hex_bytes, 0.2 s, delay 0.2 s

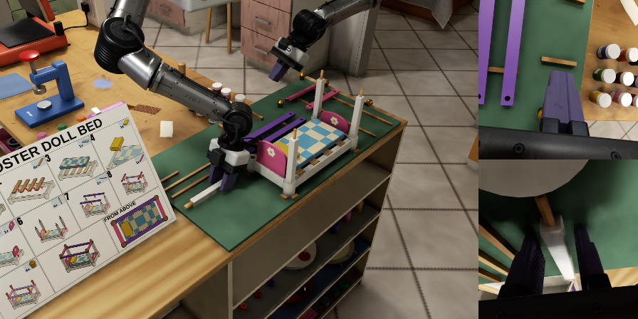R -42 787 890, -25 94 -24, 70 0 -72, 33. L 110 666 1222, -54 79 -28, -67 -21 71, 0. Base. Camera 817, 0 63 78, 100 -1 0

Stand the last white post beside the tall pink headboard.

800800800800800800FFF800800800800800800FFC800800800
